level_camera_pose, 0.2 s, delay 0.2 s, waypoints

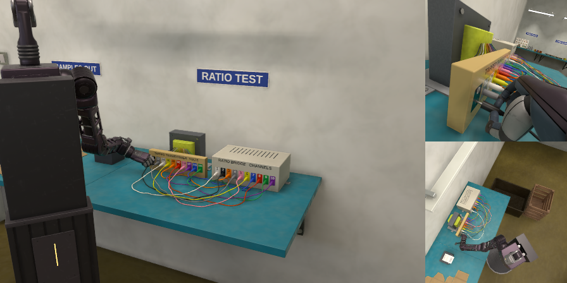R -313 690 1805, 38 86 35, 89 -23 -40, 1, tips 15 30 90, 15 49 91, 5 38 53, -9 36 47, -18 35 43. Base. Camera 724, 0 30 95, 100 0 0
R422672701538586535589477460001t500500500i500500500m500500500r500500500l500500500 B500500500

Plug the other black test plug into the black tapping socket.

R423672703538586535588477459000t504525482i505479483m500499501l501500501
